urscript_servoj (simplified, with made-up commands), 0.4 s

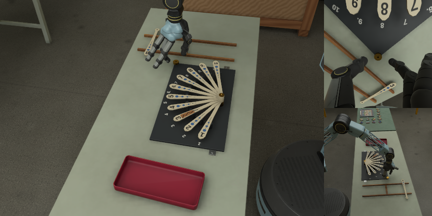R joints 32 44 8 89 -8 47 -49, 723 -331 53, -1 0 -100, 89 46 -1, 60, tips 0 -42 179, 30 123 159, 0 41 181, -30 124 157. Torso joints 506. Camera 855 937 1008, -3 -70 -71, -100 8 -4
servoj([0.5552, 0.7762, 0.1360, 1.5594, -0.1320, 0.8228, -0.8474])
rq_move(155)
set_thumb([0.000, -0.042, 0.179])
set_index([0.030, 0.123, 0.159])
set_middle([0.000, 0.041, 0.181])
set_ring([-0.030, 0.124, 0.157])
set_torso([0.506])

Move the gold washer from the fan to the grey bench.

rq_move(0)
set_thumb([0.000, -0.091, 0.177])
set_index([0.030, 0.125, 0.157])
set_middle([0.000, 0.091, 0.178])
